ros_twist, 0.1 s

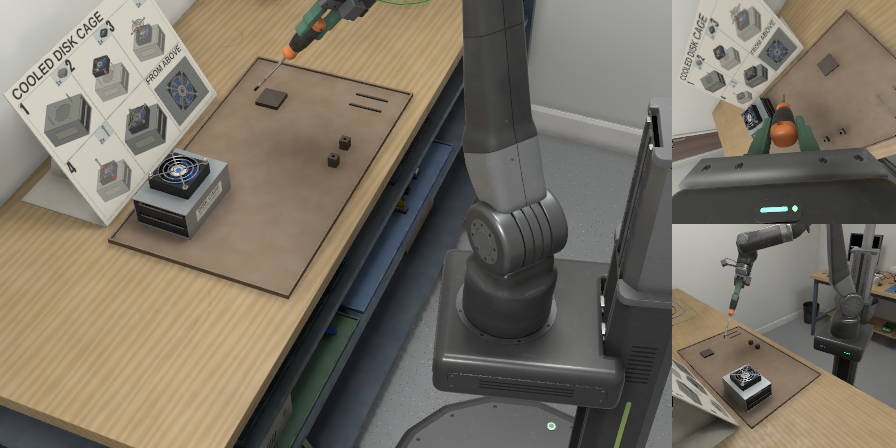R 443 -394 263, 64 10 -76, -57 -61 -55, 33. Base. Camera 130 1134 1317, 13 -70 -70, -99 -15 -3

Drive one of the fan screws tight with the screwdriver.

twist: {linear: {x: 0.137, y: 0.124, z: 0.073}, angular: {x: -0.95, y: 0.47, z: 1.50}}
gripper: {position: 0.000}
cmd_vel: {linear: {x: 0.000, y: 0.000}, angular: {z: 0.00}}
